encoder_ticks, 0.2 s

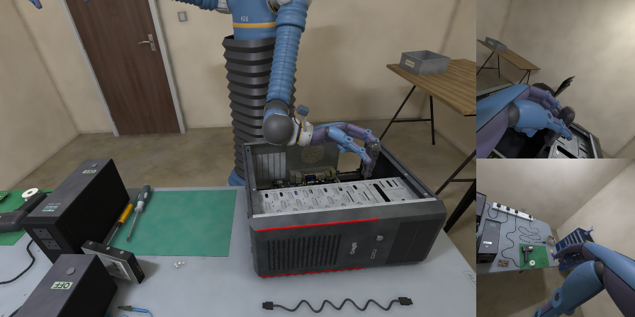R joints 106 18 -83 74 -109 85 -124, 871 12 627, 0 0 -100, 100 0 0, 116, tips 15 -27 139, 23 111 142, 6 111 142, -11 112 137. L joints 27 10 40 87 -88 -89 144, 499 883 238, -1 96 -28, 100 0 -5, 28, tips 14 -20 145, 24 -63 142, 6 -62 141, -10 -36 58. Torso joints 468. Camera 1057 1095 598, -50 -67 -55, -76 64 -9
3255,2258,1100,2895,805,3011,633,116,15,-27,139,23,111,142,6,111,142,-11,112,137,2356,2161,2505,3033,1044,1035,3685,28,14,-20,145,24,-63,142,6,-62,141,-10,-36,58,468

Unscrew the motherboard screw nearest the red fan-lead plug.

3254,2256,1100,2891,806,3010,631,116,15,-27,139,23,111,142,6,111,142,-11,111,137,2448,2194,2521,2874,943,875,3782,12,14,-43,144,22,-49,137,6,-50,136,-10,-36,58,467
